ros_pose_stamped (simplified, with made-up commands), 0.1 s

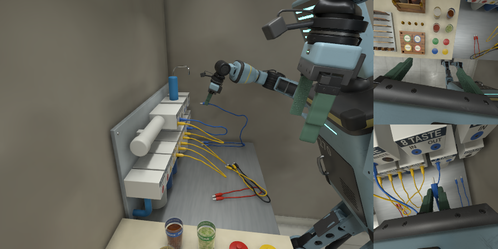R 565 -468 354, 39 -1 -92, 0 -100 1, 13. L 355 331 561, 13 -2 -99, -17 -99 0, 110. Base. Camera 496 687 693, 15 -91 -38, -99 -15 -3
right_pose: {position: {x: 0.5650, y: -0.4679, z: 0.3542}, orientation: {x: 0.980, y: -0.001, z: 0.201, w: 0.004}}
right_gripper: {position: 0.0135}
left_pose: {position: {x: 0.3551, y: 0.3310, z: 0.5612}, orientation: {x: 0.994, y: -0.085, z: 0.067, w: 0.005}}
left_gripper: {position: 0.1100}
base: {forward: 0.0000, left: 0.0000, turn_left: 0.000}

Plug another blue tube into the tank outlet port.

right_pose: {position: {x: 0.6043, y: -0.4416, z: 0.3346}, orientation: {x: 0.983, y: -0.001, z: 0.183, w: 0.003}}
right_gripper: {position: 0.0005}
left_pose: {position: {x: 0.3553, y: 0.3312, z: 0.5611}, orientation: {x: 0.994, y: -0.085, z: 0.067, w: 0.006}}
base: {forward: 0.0001, left: 0.0000, turn_left: 0.000}
